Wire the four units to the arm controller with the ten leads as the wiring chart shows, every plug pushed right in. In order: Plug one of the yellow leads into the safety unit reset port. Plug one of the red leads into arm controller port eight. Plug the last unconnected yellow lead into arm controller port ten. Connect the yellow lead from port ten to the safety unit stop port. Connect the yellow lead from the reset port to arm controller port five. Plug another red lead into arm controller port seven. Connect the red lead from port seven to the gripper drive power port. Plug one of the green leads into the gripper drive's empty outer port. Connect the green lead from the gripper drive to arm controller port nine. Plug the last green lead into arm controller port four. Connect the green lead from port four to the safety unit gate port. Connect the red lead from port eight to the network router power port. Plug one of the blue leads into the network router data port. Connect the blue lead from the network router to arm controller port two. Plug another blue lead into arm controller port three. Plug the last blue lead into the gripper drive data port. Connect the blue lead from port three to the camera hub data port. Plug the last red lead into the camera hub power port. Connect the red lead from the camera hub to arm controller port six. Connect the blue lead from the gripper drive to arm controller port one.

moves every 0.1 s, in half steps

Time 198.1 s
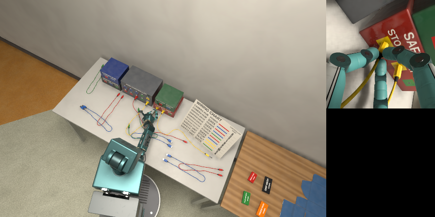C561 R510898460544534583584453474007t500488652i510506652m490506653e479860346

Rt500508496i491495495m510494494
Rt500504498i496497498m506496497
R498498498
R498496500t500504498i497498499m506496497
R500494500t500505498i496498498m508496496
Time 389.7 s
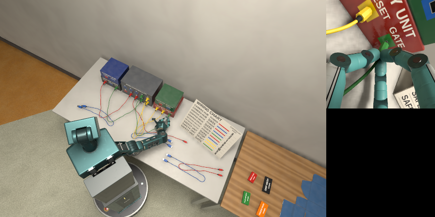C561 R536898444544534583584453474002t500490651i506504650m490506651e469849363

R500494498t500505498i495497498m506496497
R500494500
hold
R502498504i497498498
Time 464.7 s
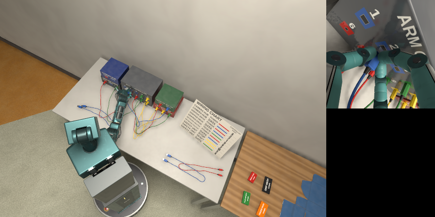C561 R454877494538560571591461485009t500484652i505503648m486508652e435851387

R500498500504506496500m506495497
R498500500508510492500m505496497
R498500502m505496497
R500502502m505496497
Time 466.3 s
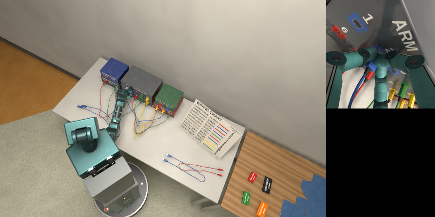C561 R456877496544556571588458479005t500485651i499499644m486508652e434851388

R508502514502498502500m522486486
R508500514i494497496m522486486
R508500516
R508500516502500500500
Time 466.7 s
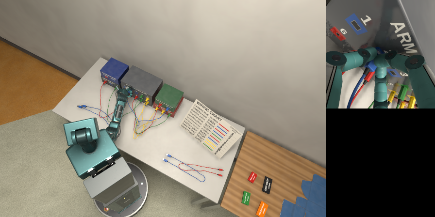C561 R456877497543556571589459479005t500485651i498499643m486508652e434850389

Ri495497497m521486486
hold
Rm521486486
Rt500516492i497498498m519487488
R504500510t500513493i499500500m517489490
R502500506t500509496i500500501m512492494
R502500506t500503499m504497498
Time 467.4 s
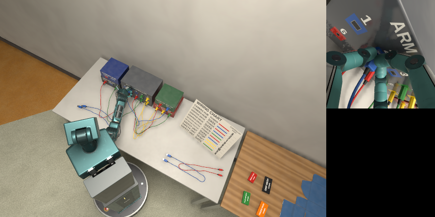C561 R456877497543556571589459479005t500485652i499499644m486508652e434850389

Rt500499500i500500499m499500500
Rt500499500i501500500
Rt500498500i502501500m499501500
hold
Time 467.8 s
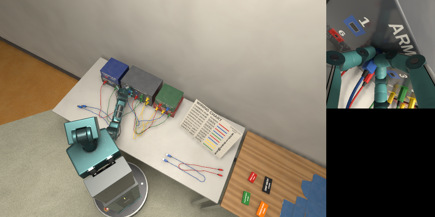C561 R457877498543556571589459479008t500483652i499500644m484509652e434850389

hold
Rm500500499
R498502498
R494504490508498496500
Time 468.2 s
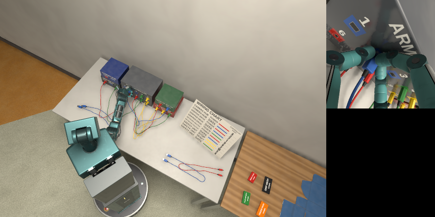C561 R456877497543555571589459479008t500482652i500500644m484509652e434850389

R490504480516496490500t500501500
R487504474520496488500
R487506474520496488500t500502501i513507509m501500501
R487512476518496490500t500502500i513507508m502499501
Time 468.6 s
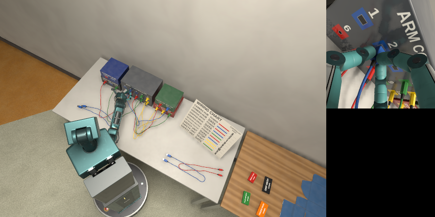C561 R454878492545540580586454475012t500483653i506503649m483510652e432856379

R490516480516496490500t500502500m503498501
R494510488510498494500t500502499i503502501m502499499
Rt500501500i502501501m502499500
hold
Rt500502501i499499501m501499501
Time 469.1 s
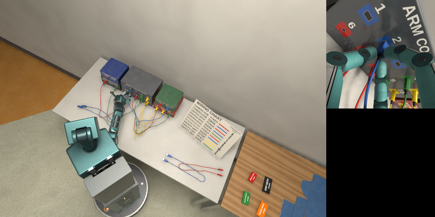C561 R453880490545534583584453474014t500485652i513507652m486508652e430859373

Rt500504500i497498500m504498500
Rt500502499i497499499m502499499
Rt500505497i493496496m507496496
Rt500501500i499500500m501499500
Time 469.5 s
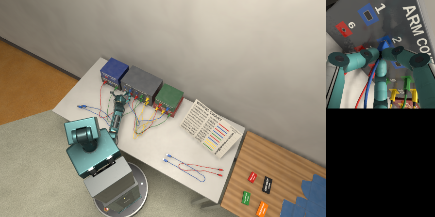C561 R453880490545534583584453474005t500489651i509505651m489506651e430859373

Rt500503499i496498498m505497498
R500498500t500504499i495497498m506496498
R500496502t500505498m507496496
hold
Rt500505498i495497498m507496496
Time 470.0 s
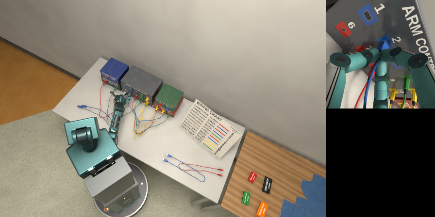C561 R453879490545534583584453474003t500489652i507504650m490506652e430859373

R502498504t500506497i494497497m508495496
R504498508t500507497i493496496m510494495
R506498514t500508496i493496495m510494494
R508498518t500504498i497498498m506496497
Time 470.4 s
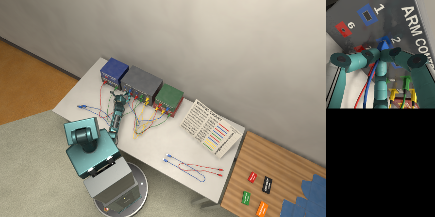C561 R453879490545535582584453474002t500490652i506504650m490506652e430859374

R510498522
R513500526
R513498524
R513496524
